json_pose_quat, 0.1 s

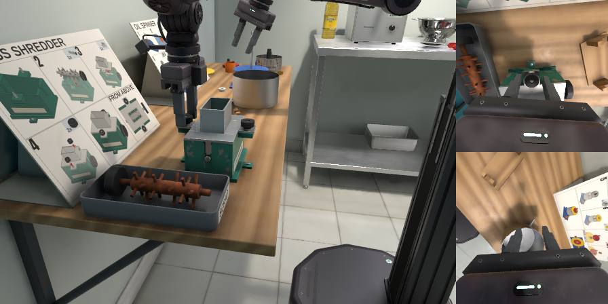R 493 -161 205, 37 6 -93, 90 -28 34, 42. L 516 241 108, 0 -1 -100, -7 -100 1, 44. Base. Camera 239 874 351, 25 -87 -43, -96 -28 1
{"right": {"position": [0.493, -0.161, 0.205], "rotation": [0.090, 0.782, 0.595, 0.165], "gripper": 0.042}, "left": {"position": [0.516, 0.241, 0.108], "rotation": [0.005, 0.999, -0.035, 0.000], "gripper": 0.044}, "base": [0.000, 0.000, 0.000]}

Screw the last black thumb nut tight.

{"right": {"position": [0.494, -0.161, 0.205]}, "left": {"position": [0.516, 0.241, 0.116], "rotation": [0.001, 1.000, 0.022, -0.001], "gripper": 0.058}}
